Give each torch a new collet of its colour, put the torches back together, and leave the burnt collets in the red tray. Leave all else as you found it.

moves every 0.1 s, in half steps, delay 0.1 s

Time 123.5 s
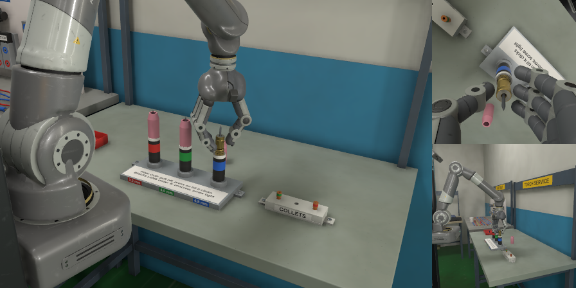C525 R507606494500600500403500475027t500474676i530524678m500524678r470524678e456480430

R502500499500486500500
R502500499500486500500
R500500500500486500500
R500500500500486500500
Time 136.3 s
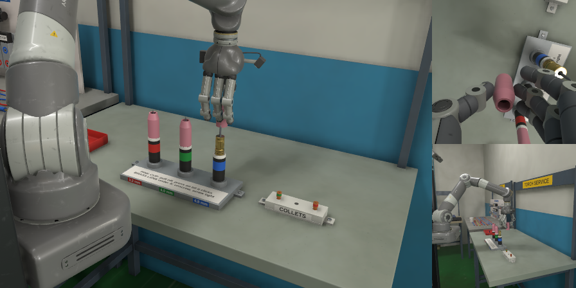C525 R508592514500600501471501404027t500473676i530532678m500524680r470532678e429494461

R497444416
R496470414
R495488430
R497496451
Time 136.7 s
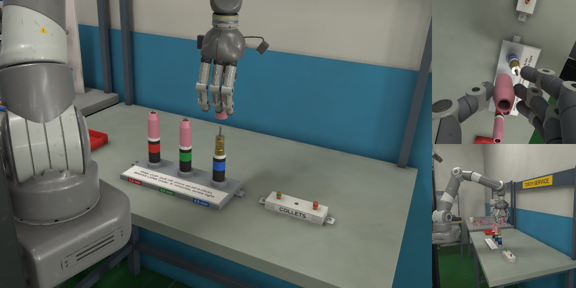C525 R507584497500600501471501404027t500473676i530532678m500524680r470532678e428485445

R500500477
R499502493
hold
hold
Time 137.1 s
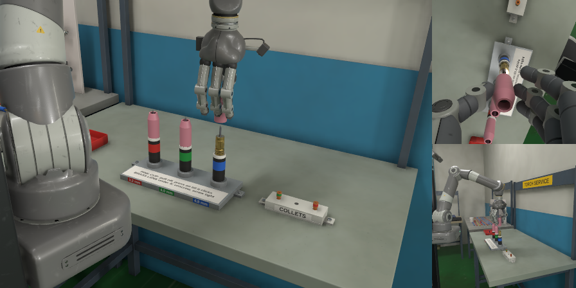C525 R507584493500600500471500404027t500473676i530532678m500524680r470532678e428484443

R501516502
R503534500497500500500
R503548500
R500554500
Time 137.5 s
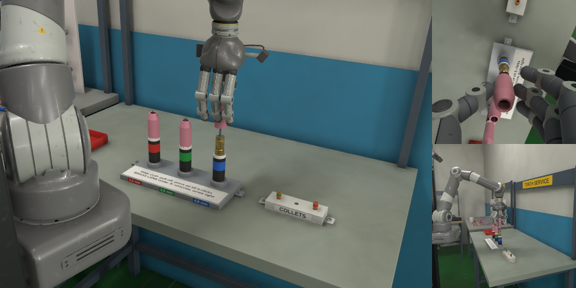C525 R508591494500600499471499404027t500473676i530532678m500524680r470532678e428486448

R500550500
R500544500
R499538498
R500532500
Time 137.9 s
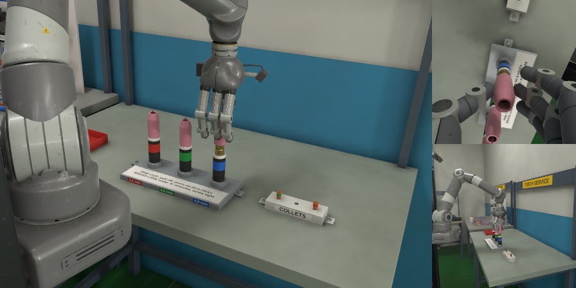C525 R508601494500600499471499404027t500473676i530532678m500524680r470532678e429489453

R500524500
R500520500
R500510500
R500502500
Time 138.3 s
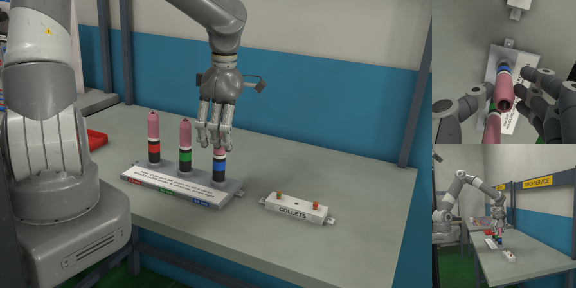C525 R508606494500600499471499404027t500474676i530532678m500524680r470532678e429490456

hold
hold
Rt500501500i500491500m500494498r500491500
Ri500488500r500488500
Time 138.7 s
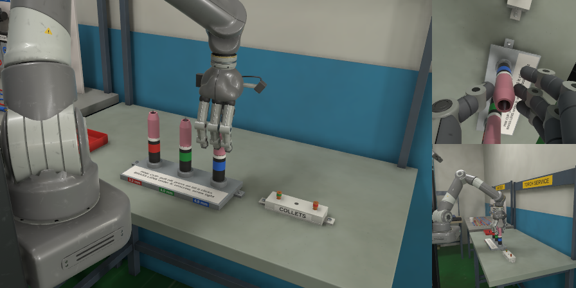C525 R508606494500600499471499404027t500473676i530531678m500524680r470531678e429490456

R501500502503498500500i500488500r500487500
R501500504t500508497i500499499m500491497r500498499
R501500504t500522491i500495497m500484494r500495497
R501500507t500534484i500489494m500476491r500489494
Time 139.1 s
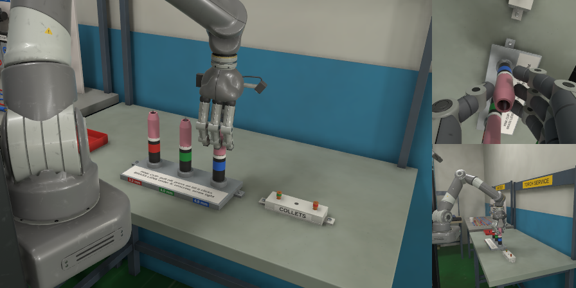C525 R508606494500600500472500404025t500476675i530521677m500525680r470520677e430490455

R502502506t500535482i500486494m500472488r500487494
R501506502t500531484i500489496m500466487r500489496
R499510498t500528486m500462486
R498514497i500497500
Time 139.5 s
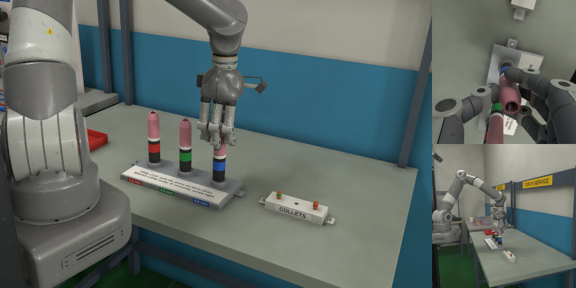C525 R508606495500600500472500404023t500483673i530507671m500530680r470507671e430491457

R498518497
R498522497
R498522497
Rt500529484m500465488
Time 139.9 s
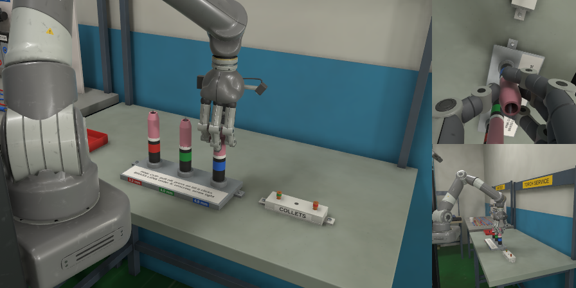C525 R508607495500600500472500404023t500484673i530506672m500530680r470506671e430491458

R498520497
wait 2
R497518492
R497516492
R497510492
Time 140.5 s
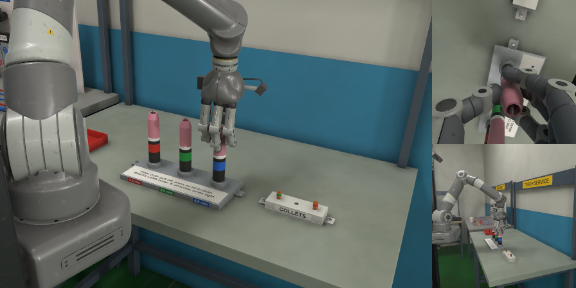C525 R508608496500600500472500404023t500486672i530506672m500532680r470506671e430492458

R497504492
R497498492502500499500
R497494492
R497494492
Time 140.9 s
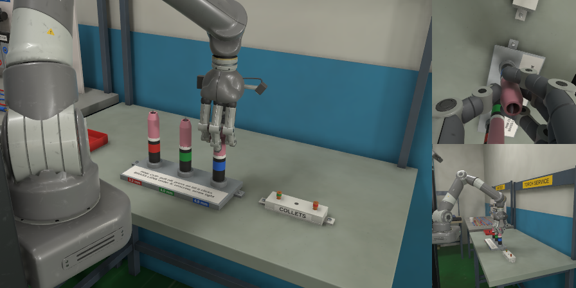C525 R508607496500600500473500404023t500485672i530506672m500532681r470506671e430491457

hold
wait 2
Rt500514493m500481495
Rt500501500m500499500
R496496488t500499500i500502500m500501500r500502500
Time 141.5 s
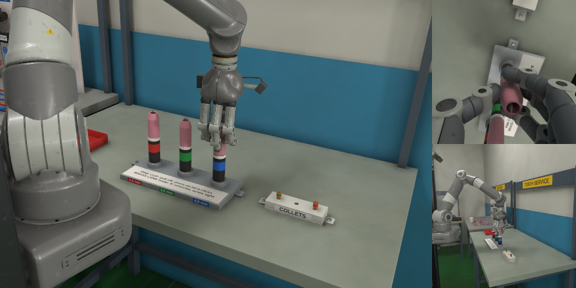C525 R508607495500600500472500404025t500484673i530506672m500532681r470506671e430491456

R494496487t500498500i500503501m500503500r500503501
Rt500499499i500505501m500505500r500505501
Rt500494500i500513503m500506499r500513503
Rt500488500i500519504m500503498r500519504
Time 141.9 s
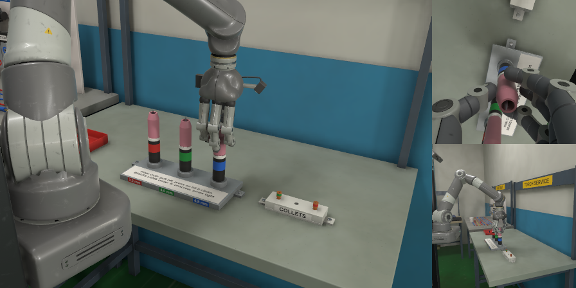C525 R508606494500600500472500404036t500477674i530512673m500537681r470512673e429490455

R499500496t500486501i500518504m500498498r500518505
Rt500490501i500512503m500496498r500513503
Rt500496501i500507502r500507502
Ri500504501m500498499r500504501
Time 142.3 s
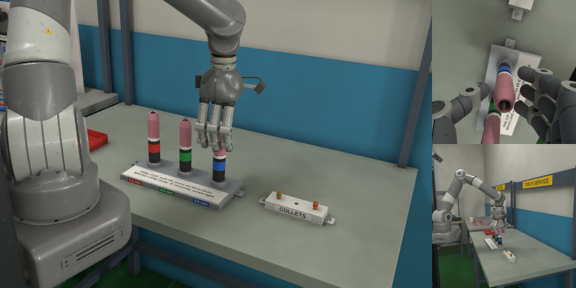C525 R507606494500600500472500404046t500465675i530530678m500534679r470530677e429490455

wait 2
Rm500499500
R496500501t500504500i500495500m500495500r500495500
R487500503
R481500505t500504500i500495500m500495500
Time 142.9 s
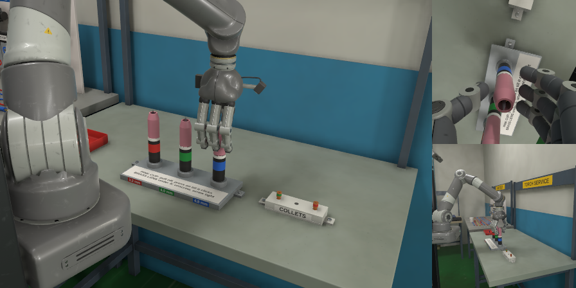C525 R507606494500600500472500404041t500466675i530530678m500531678r470530678e429490454

Rt500504500i500495500m500495500r500495500
R497500502500498500500t500504500i500495500m500495500
Rt500504500i500495500m500495500r500496500
Rt500504500i500495500m500495500r500495500
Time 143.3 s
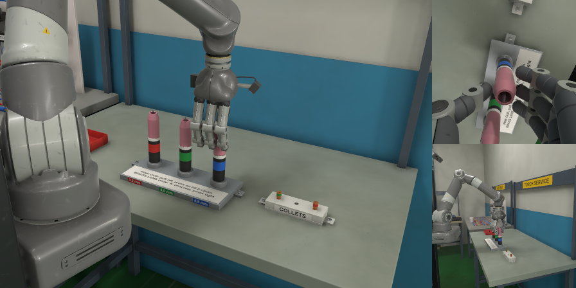C525 R505606494500600500473500404031t500471675i530524678m500525678r470524678e428489454

Rt500504500i500495500m500495500
R501500502500498500500t500504500i500495500m500495500r500495500
Rt500504501i500495500m500499500r500495500
Rt500504500i500495500r500495500
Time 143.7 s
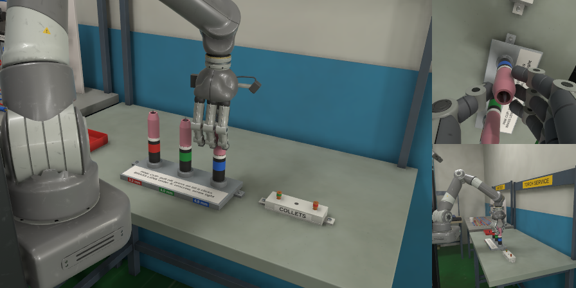C525 R505606494500600500473500404023t500475675i530518678m500521678r470520678e428490454

R501500502500498500500t500499500i500500499r500495500
Ri500501500r500495500
Rr500495500
R501500502500498500500r500495500
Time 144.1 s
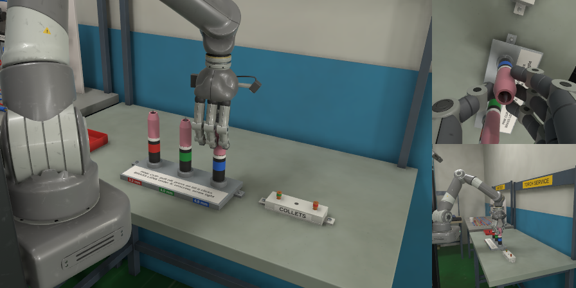C525 R505606495500600500475500403024t500475676i530518678m500522679r470513678e428490454

Rm500499499r500495500
R501500502t500502499i500498499m500497499r500499499
R500500503t500516494i500490496m500489496r500494496
R500500503500498500500t500529487i500483493m500482493r500488493
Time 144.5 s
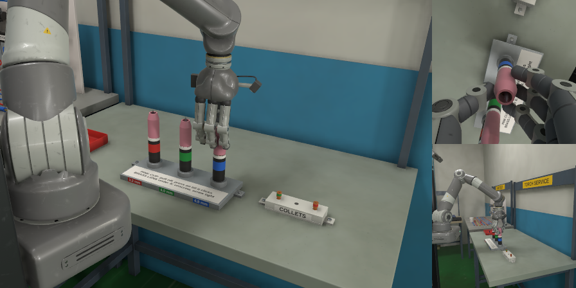C525 R505606495500600500475500403023t500476675i530518678m500523678r470508677e428490454

R501500504t500533483i500480492m500478492r500485493
Rt500529484m500477491
R500506503t500528486i500478491m500475491
R500512503m500474490
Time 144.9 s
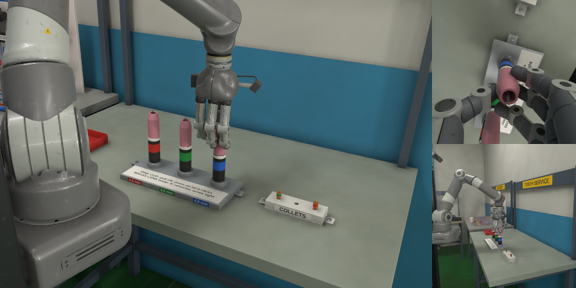C525 R505606495500600500476500403017t500483673i530518678m500524678r470494670e428490455

R501518502t500526486
R501526502501498502500i500477490
R501530502t500528485i500479491m500476491
R501534502
